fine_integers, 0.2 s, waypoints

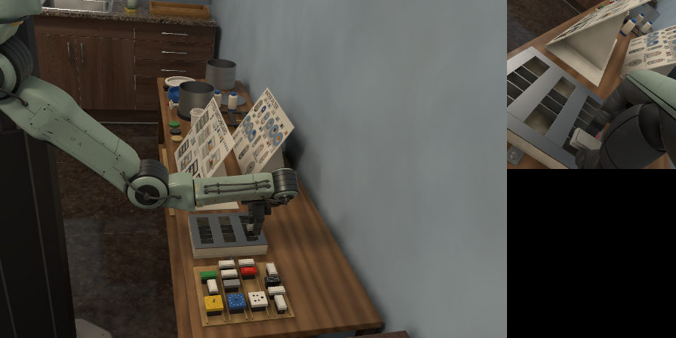R 246 602 108, -1 0 -100, -93 37 1, 6, tips 19 37 148, 21 73 150, 8 53 76, -13 51 68. Base. Camera 1085 -116 927, -67 55 -49, 58 81 12
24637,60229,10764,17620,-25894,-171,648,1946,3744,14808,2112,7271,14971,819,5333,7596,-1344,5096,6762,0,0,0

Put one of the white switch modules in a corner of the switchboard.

23152,61253,9539,17614,-25924,-285,0,2154,5567,14241,2386,5514,14358,815,5333,7584,-1342,5081,6785,2,0,0
